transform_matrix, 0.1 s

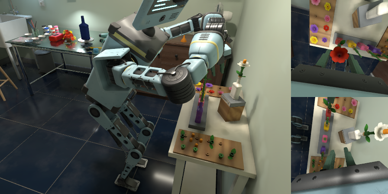R 497 -73 1078, 23 28 -93, 86 38 33, 29. L 453 118 1040, 0 0 -100, -1 -100 0, 56. Base. Camera 429 -973 1479, -25 80 -55, 95 31 1
right matrix: -0.446 0.864 0.233 0.497 0.881 0.378 0.284 -0.073 0.158 0.332 -0.930 1.078; gripper: 0.029
left matrix: 1.000 -0.007 0.004 0.453 -0.007 -1.000 0.000 0.118 0.004 0.000 -1.000 1.040; gripper: 0.056
base: 0.000 0.000 0.000

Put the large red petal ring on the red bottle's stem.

right matrix: -0.306 0.930 0.203 0.501 0.928 0.243 0.283 -0.089 0.214 0.275 -0.937 1.076
left matrix: 1.000 -0.007 0.004 0.453 -0.007 -1.000 0.000 0.118 0.004 -0.001 -1.000 1.040; gripper: 0.052
